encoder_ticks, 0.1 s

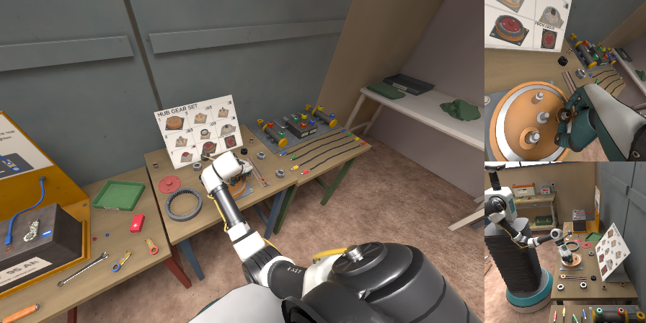R joints 21 -1 91 -31 -87 53, 512 -309 47, 0 0 -100, 54 -84 0, 15, tips 17 25 107, 17 66 109, 6 44 65, -10 43 58, -22 41 52. Torso joints 305. Base. Camera 94 -47 662, 58 -39 -72, -53 -85 3
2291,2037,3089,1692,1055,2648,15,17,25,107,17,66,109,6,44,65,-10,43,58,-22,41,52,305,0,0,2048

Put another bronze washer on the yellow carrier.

2284,2038,3071,1692,1077,2661,1,16,28,105,18,60,106,6,44,64,-10,43,57,-22,41,52,305,0,0,2048
